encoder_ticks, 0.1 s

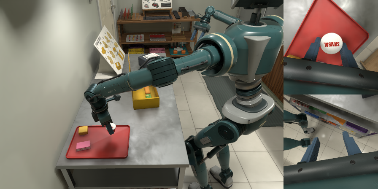R joints 67 47 -51 87 102 -91 -54, 505 -193 1019, -3 56 -83, 100 3 -2, 55. L joints 46 107 -79 76 118 -70 -139, 208 664 888, -4 -17 -99, -98 20 0, 46. Torso joints 398. Base. Camera -419 884 1533, 68 -44 -58, -56 -83 -4
2805,2582,1465,3043,3206,1011,1435,55,2571,3260,1146,2917,3388,1252,471,46,398,0,0,2048

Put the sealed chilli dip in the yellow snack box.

2805,2582,1465,3043,3207,1010,1435,55,2591,3307,1125,3004,3394,1289,614,44,398,0,0,2048
